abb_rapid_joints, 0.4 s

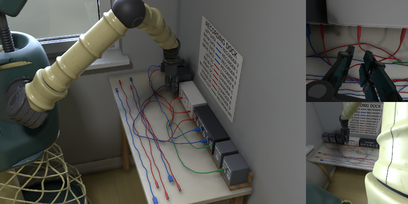R joints 134 9 30 100 -38 -47 66, 746 -33 889, 1 1 -100, -37 -93 -1, 23. Torso joints 534. Base. Camera 76 -1419 1904, 31 75 -59, 92 -38 0
MoveAbsJ [134.4,8.7,30.4,99.8,-37.7,-47.1,66.3], vmax, fine, tool0;
g_MoveTo 22.7;
Set_torso [534.3];
Set_base [0.0,0.0,0.0];

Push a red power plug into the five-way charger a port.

MoveAbsJ [140.2,13.6,22.4,107.9,-36.7,-43.4,74.3], vmax, fine, tool0;
Set_torso [533.2];
